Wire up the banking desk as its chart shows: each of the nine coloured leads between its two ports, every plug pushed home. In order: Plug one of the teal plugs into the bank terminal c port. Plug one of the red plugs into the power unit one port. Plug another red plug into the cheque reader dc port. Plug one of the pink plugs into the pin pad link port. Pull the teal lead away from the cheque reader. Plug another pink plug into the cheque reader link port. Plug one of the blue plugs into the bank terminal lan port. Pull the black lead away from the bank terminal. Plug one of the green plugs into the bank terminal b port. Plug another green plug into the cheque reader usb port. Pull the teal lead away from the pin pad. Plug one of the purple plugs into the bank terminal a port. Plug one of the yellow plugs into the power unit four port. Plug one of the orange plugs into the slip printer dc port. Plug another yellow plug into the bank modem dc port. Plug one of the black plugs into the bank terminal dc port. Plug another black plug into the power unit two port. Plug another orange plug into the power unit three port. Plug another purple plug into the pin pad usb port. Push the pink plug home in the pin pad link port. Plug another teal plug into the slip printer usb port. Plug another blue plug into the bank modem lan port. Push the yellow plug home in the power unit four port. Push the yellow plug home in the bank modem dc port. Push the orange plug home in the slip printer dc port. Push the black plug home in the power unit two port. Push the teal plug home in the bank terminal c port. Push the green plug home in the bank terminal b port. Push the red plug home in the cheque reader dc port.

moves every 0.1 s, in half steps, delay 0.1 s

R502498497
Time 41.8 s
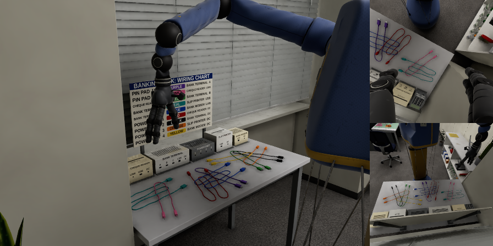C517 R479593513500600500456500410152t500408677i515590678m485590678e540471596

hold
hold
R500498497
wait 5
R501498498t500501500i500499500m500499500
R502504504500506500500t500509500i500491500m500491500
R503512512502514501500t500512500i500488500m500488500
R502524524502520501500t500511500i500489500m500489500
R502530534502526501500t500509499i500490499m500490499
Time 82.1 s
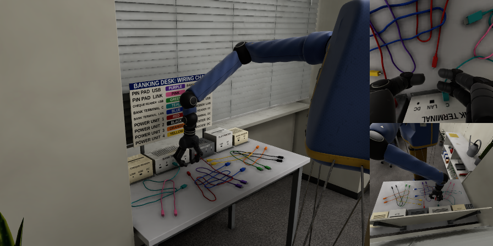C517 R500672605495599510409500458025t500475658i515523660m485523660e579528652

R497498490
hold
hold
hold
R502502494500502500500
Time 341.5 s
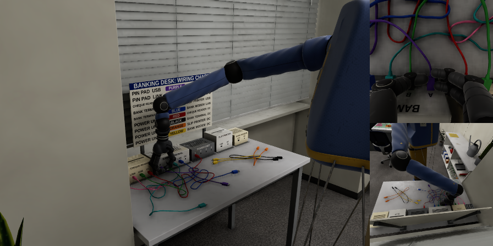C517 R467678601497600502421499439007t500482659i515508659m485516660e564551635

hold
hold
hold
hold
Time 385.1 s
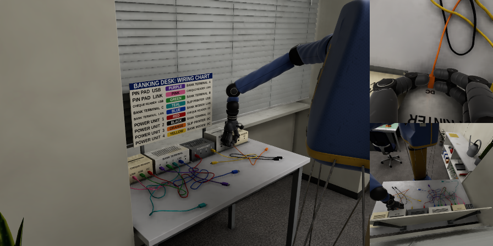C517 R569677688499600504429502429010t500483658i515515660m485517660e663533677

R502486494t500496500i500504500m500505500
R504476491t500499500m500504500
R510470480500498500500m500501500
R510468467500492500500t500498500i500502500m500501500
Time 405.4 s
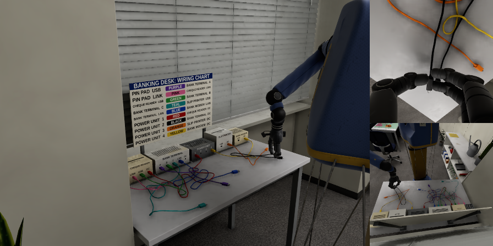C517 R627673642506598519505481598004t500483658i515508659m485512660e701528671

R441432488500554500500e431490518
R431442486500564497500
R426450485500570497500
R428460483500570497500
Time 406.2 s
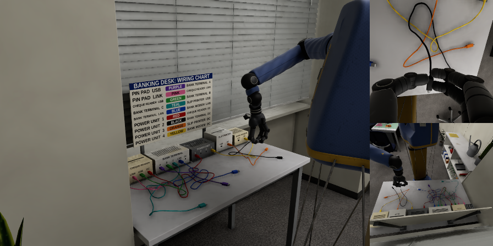C517 R600652637518598508579481558004t500483658i515508659m485512660e671525677

R426480485500570500500e429458505
R429484485500570500500e437464500
R425482487499572502500e454478501
R429488484499570502500
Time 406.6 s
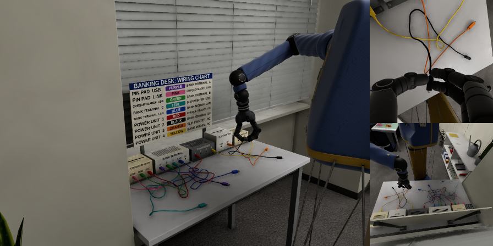C517 R584648634520598498598481511004t500483658i515508659m485512660e655518677

R431492486499568502500
R431496486500568500500
R429498484500568500500
R430502483499568502500e474510498
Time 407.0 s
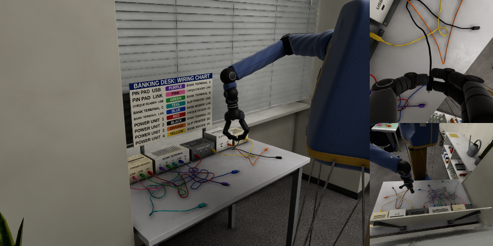C517 R569647631516598488590480461004t500483658i515508659m485512660e647518677

R432504484500570503500
R432506484502570501500
R432508484500570500500
R429512484499570502500
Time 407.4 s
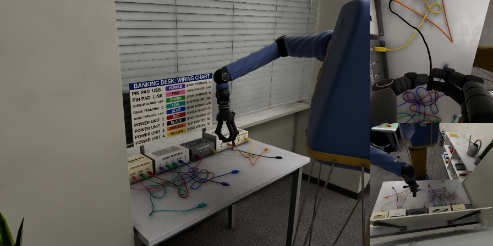C517 R553648628509598483559481421004t500483658i515508659m485512660e640521676

R430514483500568503500e481522496
R432518484500568503500e476524495
R430520483502570501500e470528493
R430526483502570501500e469532492
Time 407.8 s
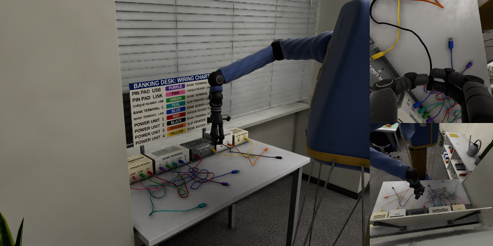C517 R538652625499598480512480403004t500483658i515508659m485512660e633526675

R429528482500570503500e466536489
R432538484500570503500e462540487
R432544484500568503500
R438550486502562501500e462560481
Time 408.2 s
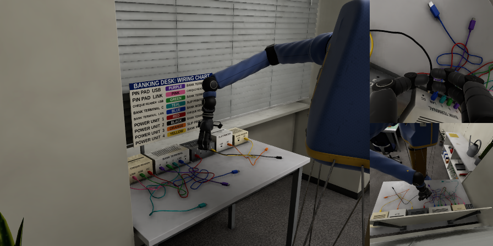C517 R522659622490598483462481410004t500483658i515508659m485512660e624533672

R446552489502552501500
R457548498500538503500
R464540511502524504500
R471532518503512502500
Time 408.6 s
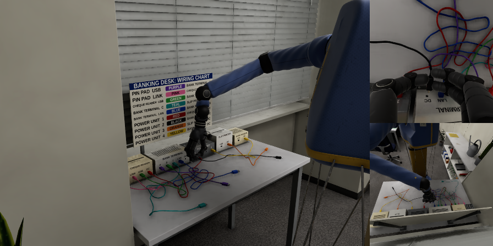C517 R510670620485598488430481431004t500483658i515508659m485512660e616544668

R478526523
R483516520
R489508512
R495502504
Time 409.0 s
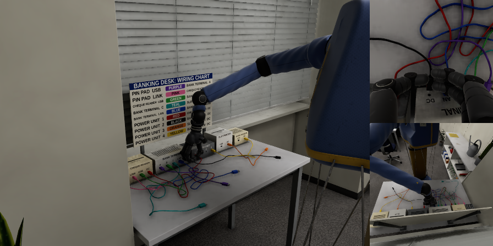C517 R504677625484598490426481435004t500483658i515508659m485512660e612547666

hold
hold
hold
hold
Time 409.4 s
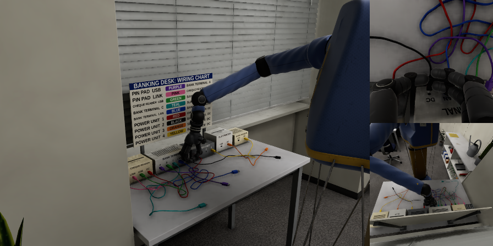C517 R503677626484598490427481435004t500483658i515508659m485512660e612548666

hold
hold
hold
hold
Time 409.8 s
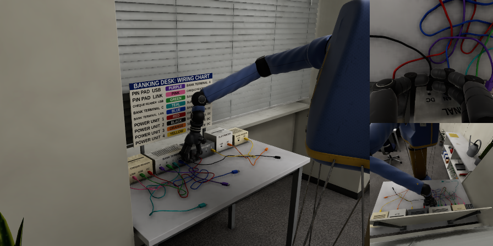C517 R503678626484598490427481435004t500483658i515508659m485512660e612548666

hold
hold
R501496498495498496500
R500494500492496491500
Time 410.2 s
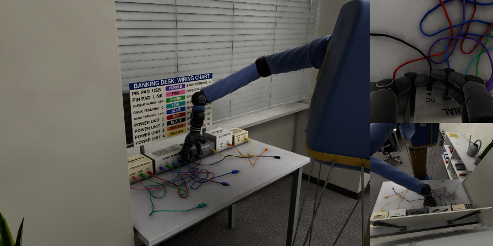C517 R504678626484598490427481435004t500483658i515508659m485512660e612548666

R497494500493496490500
R497494500494496491500
R495494504
R494494505
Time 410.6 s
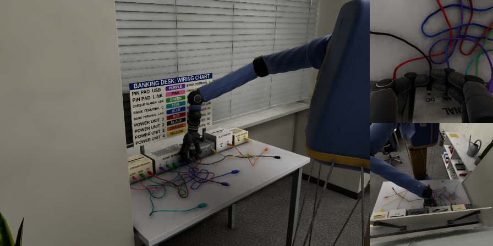C517 R503677626491598484428482433004t500483658i515508659m485512660e608547665

R495496506
R496496505
hold
R499496502500500500500
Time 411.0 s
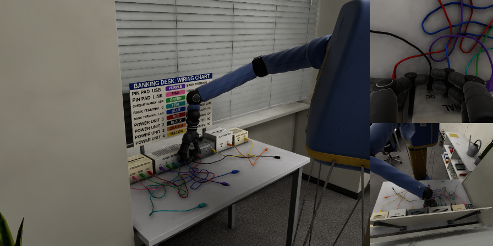C517 R502677628491598484428482433004t500483658i515508659m485512661e607547664

hold
hold
R495496504
R491496508503504500500
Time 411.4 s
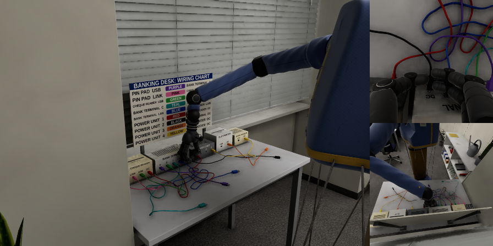C517 R502677628491598484428482433004t500483658i515508659m485512661e607547664

R489494512
R488494513503504500500
hold
hold
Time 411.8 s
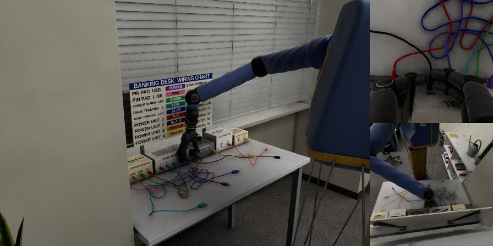C517 R501677629492599485426484435004t500483658i515508659m485512661e605547664

R495494506
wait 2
R496496505t500513492i500490494m500487493
R499496502t500506496i500499497m500496496
R500496500t500498500i500509500m500505499
Rt500495501i500512501m500508499
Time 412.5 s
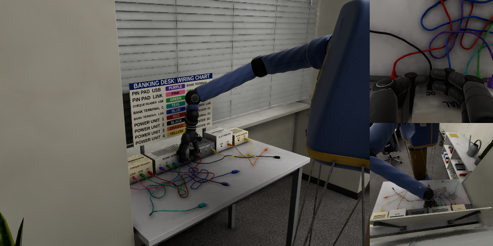C517 R501677629491599486426484435005t500483658i515509659m485513661e605547664

R500496497t500494502i500513502m500508500
R501494496t500495501i500507501m500507500
R504486495t500498500e497492500
R505478496
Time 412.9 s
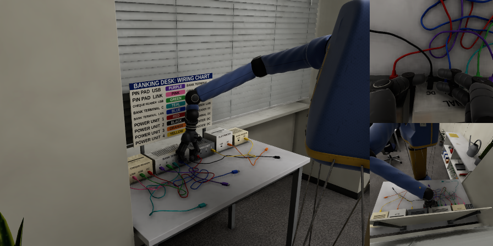C517 R501677629491599485426484435021t500478659i515521660m485521660e606547664

R513472490500496500500m500499500
R528470483500490500500t500498500i500502500m500501500
R547462490503472500500
R564458501503452500500m500501500
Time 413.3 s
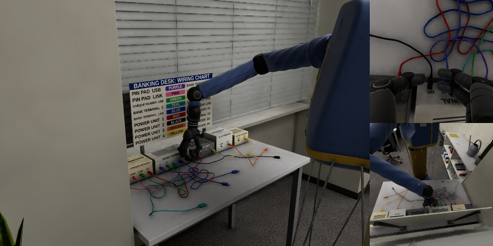C517 R505671627492599485430484431023t500477659i515522660m485523660e608544665

R578460509503438500500e539456522
R586468512503432500500
R588472513504430501500
R589478514504428501500
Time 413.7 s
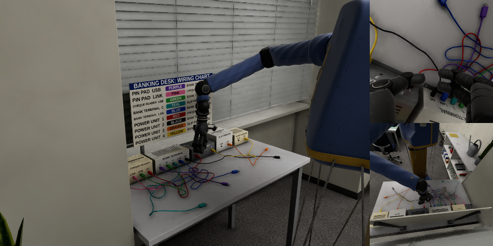C517 R521664630497599486468486406025t500476659i515523660m485523660e618535670

R586480515504428501500
R588482513503430500500e549472514
R588484513503430500500e550472513
R588488513502430501500e556476512
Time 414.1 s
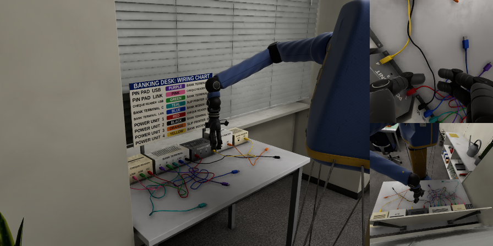C517 R540660633502599489520488403025t500476659i515523660m485523660e630529674

R588490513503430502500e564486511
R586490512503430502500e566488509
R588492513500430503500e570490507
R588494513500430503500e575488506
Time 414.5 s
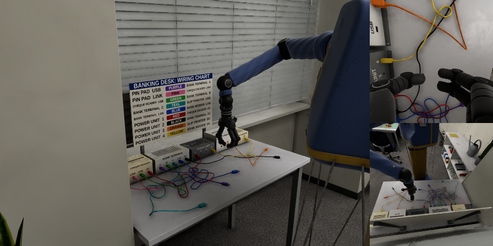C517 R559658637505600492567491426025t500476659i515523660m485523660e644525677

R588498513500430503500
R585498513499430502500
R588500513499430502500
R588502513499430502500
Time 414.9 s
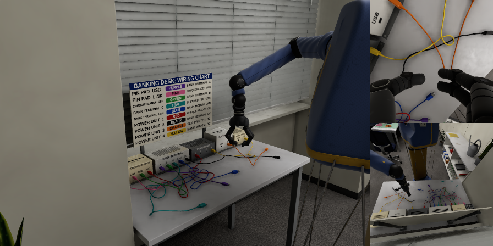C517 R578658640505600494595493470025t500476659i515523660m485523660e661523677

R589504514498430503500
R588506513498432503500e588496489
R588508513497432500500
R585508514497430500500
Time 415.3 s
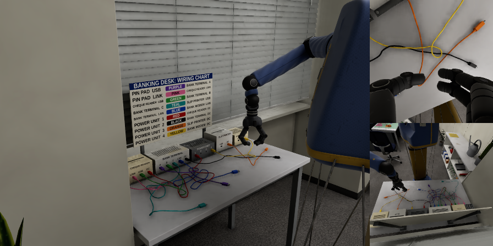C517 R597660644506600495598495521025t500476659i515523660m485523660e681522676

R586512515497430500500
R588514513497430500500
R588518513496430499500
R586520515496430499500
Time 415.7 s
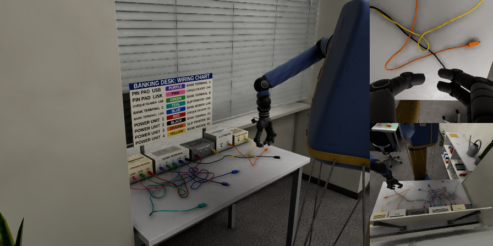C517 R615663647507600496574497567025t500476659i515523660m485523660e698523672

R580524513497436500500
R570526510497444500500
R556524509498454499500
R542518507500464497500
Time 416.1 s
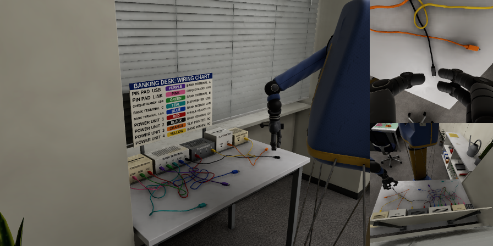C517 R632669651509600497537500593025t500476659i515523660m485523660e712523667

R529512502500476500500
R517506500500486500500
R510500500
hold
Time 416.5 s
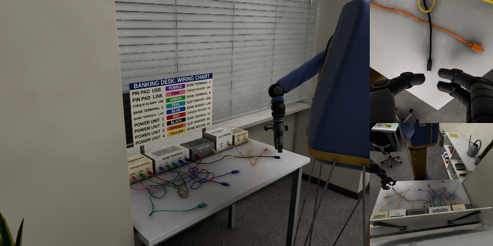C517 R637672652510599498521500598025t500476659i515523660m485523660e716523665

hold
hold
R495506496
R488516496
R480530497
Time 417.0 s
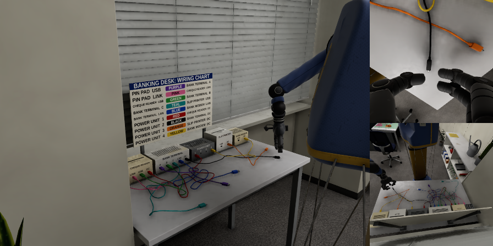C517 R637673652510599498522500598025t500476659i515523660m485523660e716523665

R474540498
R480540497
R490534497
R500524497500498503500
